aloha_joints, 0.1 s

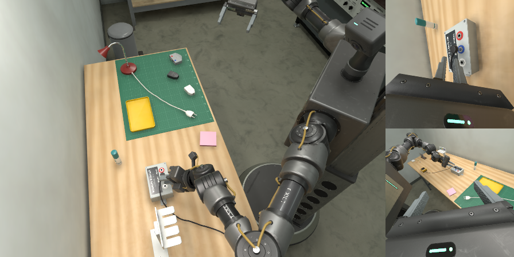R joints 92 36 -53 95 -64 39 -105, 511 -68 407, -14 91 -39, 98 17 4, 110. L joints 60 96 -78 133 -32 -44 -148, 450 523 99, 75 18 -64, -61 -20 -77, 16. Torso joints 710. Camera 141 800 1013, 31 -48 -82, -84 -55 0
[1.041, 1.673, -1.358, 2.321, -0.552, -0.762, -2.586, 0.15, 1.614, 0.623, -0.927, 1.660, -1.113, 0.681, -1.835, 1.00, 0.710]

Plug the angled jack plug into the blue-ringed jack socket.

[1.089, 1.579, -1.258, 2.311, -0.833, -0.753, -2.402, 0.00, 1.614, 0.622, -0.929, 1.656, -1.114, 0.682, -1.838, 1.00, 0.710]
